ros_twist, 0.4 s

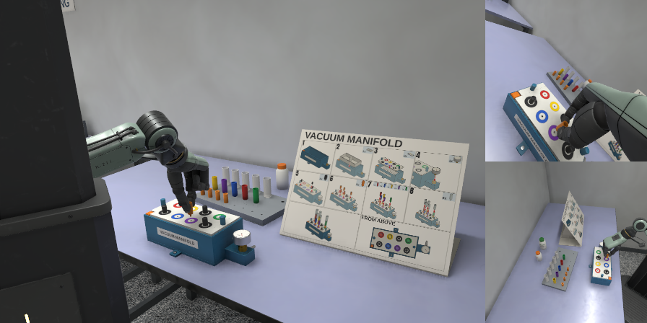R 226 -333 134, 5 -5 -100, 74 -67 7, 0, tips 20 42 148, 22 69 150, 8 53 76, -13 51 68. Base. Camera -722 -107 545, 88 -35 -31, -39 -92 -6

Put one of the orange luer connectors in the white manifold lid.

twist: {linear: {x: -0.001, y: 0.001, z: -0.023}, angular: {x: 0.00, y: 0.00, z: 0.00}}
gripper: {position: 0.000}
thumb: {thumb_x: 0.000, thumb_y: 0.000, thumb_z: 0.000}
index: {index_x: 0.000, index_y: 0.000, index_z: 0.000}
middle: {middle_x: 0.000, middle_y: 0.000, middle_z: 0.000}
ring: {ring_x: 0.000, ring_y: 0.000, ring_z: 0.000}
cmd_vel: {linear: {x: 0.000, y: 0.000}, angular: {z: 0.000}}
